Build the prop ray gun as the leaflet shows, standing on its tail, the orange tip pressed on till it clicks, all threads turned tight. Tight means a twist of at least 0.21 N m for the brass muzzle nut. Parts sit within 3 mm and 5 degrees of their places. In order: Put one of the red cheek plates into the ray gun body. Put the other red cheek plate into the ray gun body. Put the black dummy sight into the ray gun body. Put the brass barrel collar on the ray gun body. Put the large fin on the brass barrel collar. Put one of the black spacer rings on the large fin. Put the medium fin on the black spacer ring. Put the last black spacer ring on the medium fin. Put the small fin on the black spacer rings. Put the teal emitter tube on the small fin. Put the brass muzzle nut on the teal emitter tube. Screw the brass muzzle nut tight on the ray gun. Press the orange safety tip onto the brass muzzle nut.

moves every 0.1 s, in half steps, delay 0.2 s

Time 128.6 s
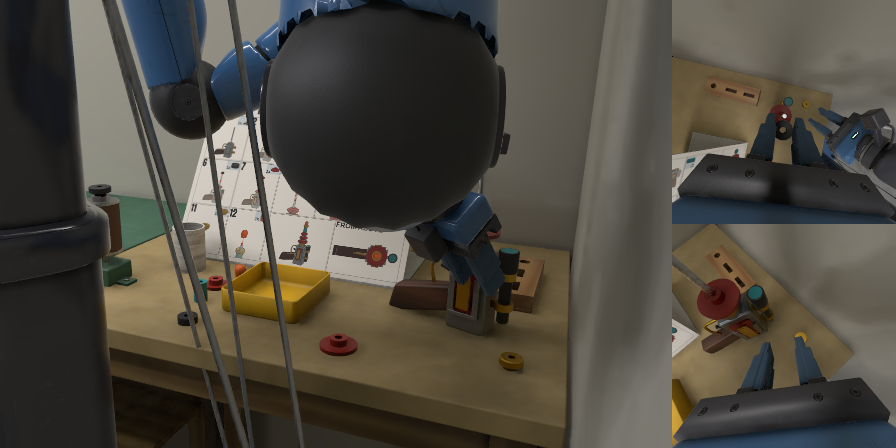C515 R544561414550579537559500419032e505504313 L545520440542590486468499405026e456513439

hold
hold
hold
L508500497
L517502494
L521504492
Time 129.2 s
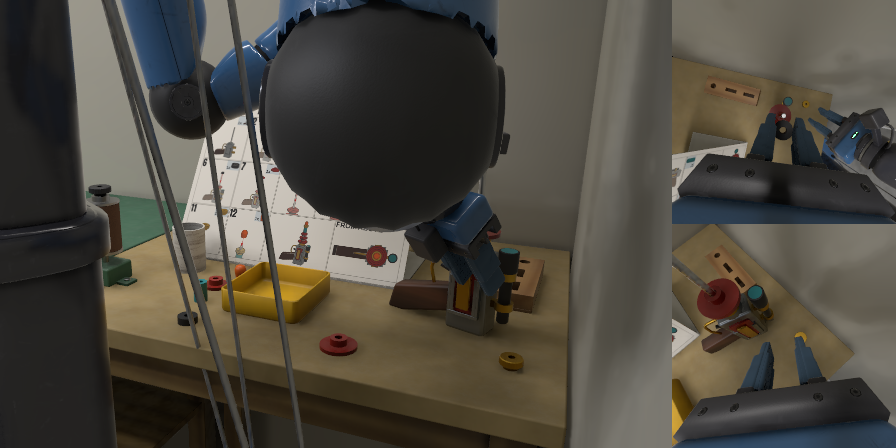C515 R544561414550579537559500419032e505504313 L545520440542590486468500405026e456513439

L520506494
L514508497
L504510498
L500510500
L499512501
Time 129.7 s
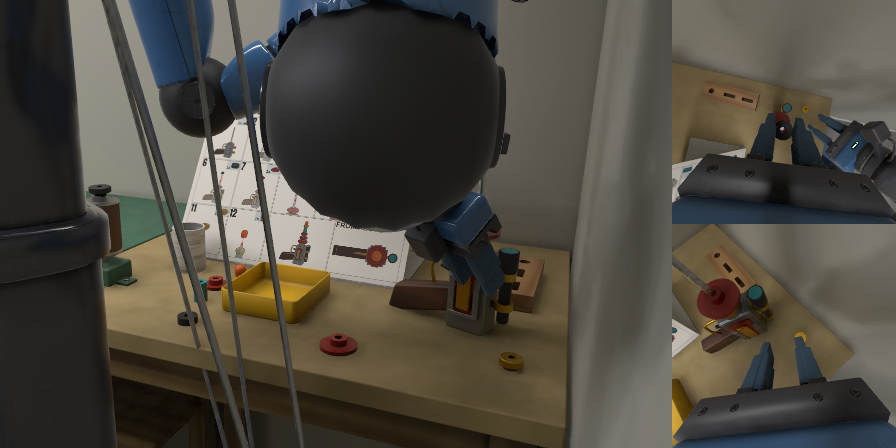C515 R544561414550579537559500419032e505504313 L550521439541590486468499405026e459512439

L499518501
L500526500
L500536500
L500544500
L499548499
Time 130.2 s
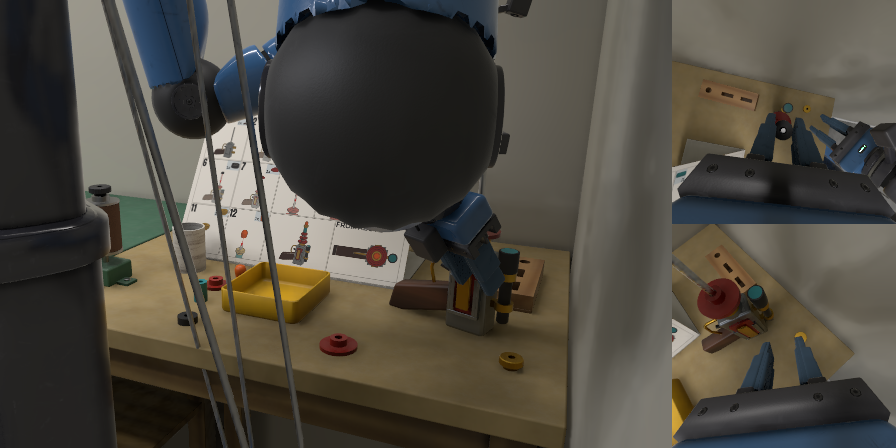C515 R544561414550579537559500419032e505504313 L550526439542590486468499405026e457513439

L499546499501500499500
L499548501
L500546500
L500544500
L500538500
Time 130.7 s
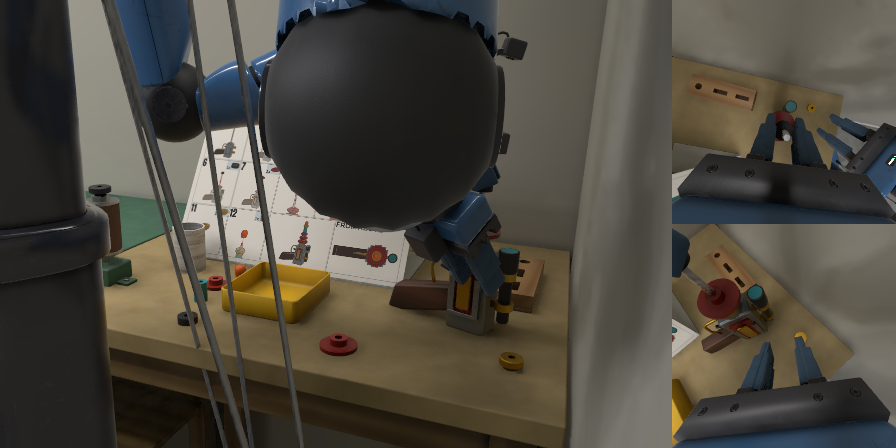C515 R544561414550579537559500419032e505504313 L550539439542590486468500405026e451514438

L500528500
L500516500
L497508500
hold
L500498500
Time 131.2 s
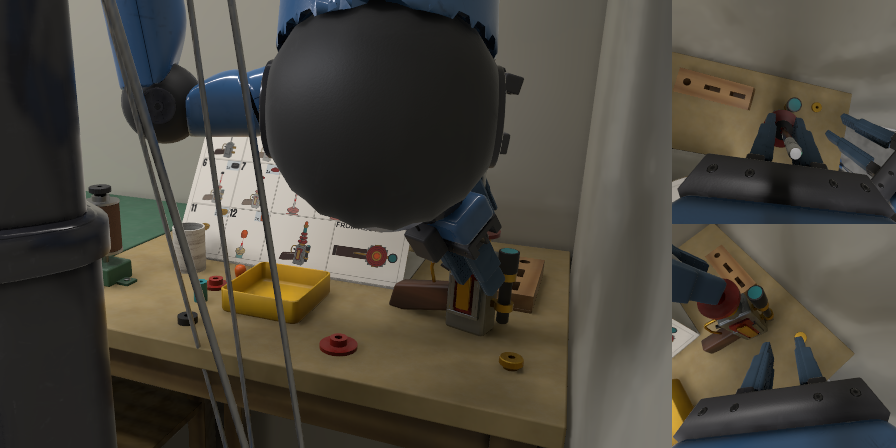C515 R544561414550579537559500419032e505504313 L550548439542590486468500405026e448514437

hold
hold
hold
L500500500500500500521
hold
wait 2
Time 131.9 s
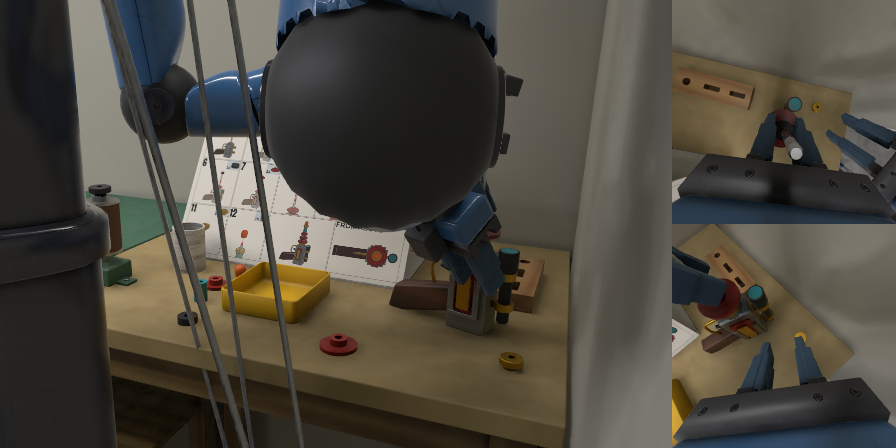C515 R544561414550579537559500419032e505504313 L550548439542590486468500405026e448514437

hold
hold
L496490502
L492476503
L485456505
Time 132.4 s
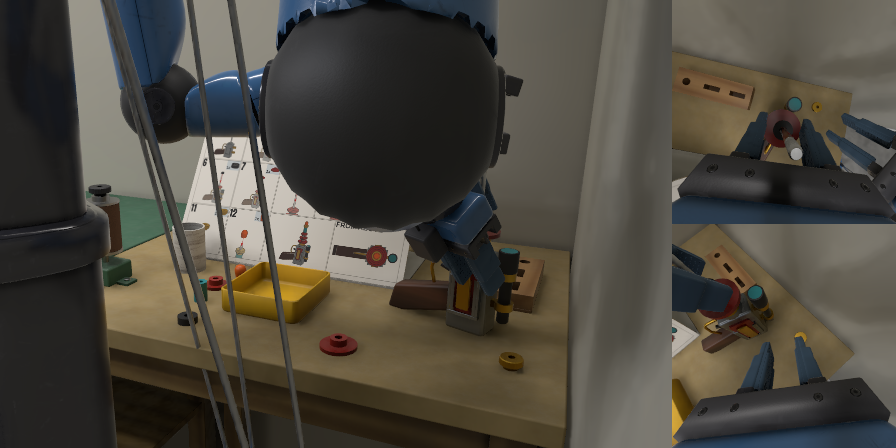C515 R544561414550579537559500419032e505504313 L550548439542590486468500405047e448514437

L476438508
L463440520500498503500
L443462537500492503500
L430488555501486501500
L422508567501480501500
